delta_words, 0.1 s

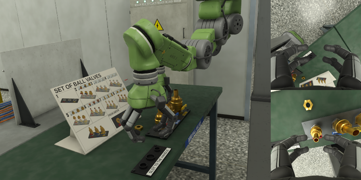R 79 399 1055, 0 100 0, 65 0 76, 39, tips 18 -28 131, 18 27 131, -18 27 130, -18 -28 130. L 13 311 593, 0 100 0, -94 0 -33, 37, tips 19 27 130, 18 -26 131, -18 -26 130, -18 26 131. Base. Camera 532, -2 29 96, 100 8 0

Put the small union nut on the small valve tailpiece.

R left 44 up 10 away 22 ccw 1t500500500i500501500m500500500r500500500 L right 0 tipaway 0t500499500i500500500m500500500r500500500 B500500500
